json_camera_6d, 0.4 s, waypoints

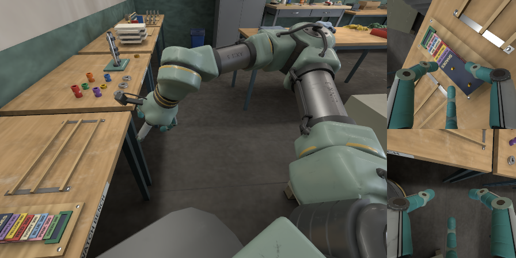R -133 -7 496, -47 43 78, 35 -72 60, 72, tips 0 -44 146, 38 22 147, -38 22 146. L -486 195 352, 52 62 60, -28 78 -56, 58, tips 0 37 147, 32 -18 147, -32 -19 147. Base. Camera 466, 0 -75 -67
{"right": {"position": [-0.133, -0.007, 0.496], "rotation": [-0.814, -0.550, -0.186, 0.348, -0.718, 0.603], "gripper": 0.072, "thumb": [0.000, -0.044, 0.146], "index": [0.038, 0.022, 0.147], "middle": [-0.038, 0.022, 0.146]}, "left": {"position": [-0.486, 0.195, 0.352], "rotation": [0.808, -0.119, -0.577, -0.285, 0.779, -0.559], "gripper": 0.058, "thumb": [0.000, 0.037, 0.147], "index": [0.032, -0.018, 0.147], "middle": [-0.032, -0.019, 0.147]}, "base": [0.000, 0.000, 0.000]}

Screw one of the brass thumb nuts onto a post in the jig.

{"right": {"position": [-0.133, -0.007, 0.496], "rotation": [-0.814, -0.551, -0.186, 0.348, -0.718, 0.603], "gripper": 0.072, "thumb": [0.000, -0.044, 0.146], "index": [0.038, 0.022, 0.147], "middle": [-0.038, 0.022, 0.146]}, "left": {"position": [-0.552, 0.239, 0.289], "rotation": [0.893, -0.152, -0.423, -0.182, 0.737, -0.651], "gripper": 0.038, "thumb": [0.000, 0.026, 0.147], "index": [0.022, -0.013, 0.147], "middle": [-0.024, -0.013, 0.147]}, "base": [0.000, 0.000, 0.000]}
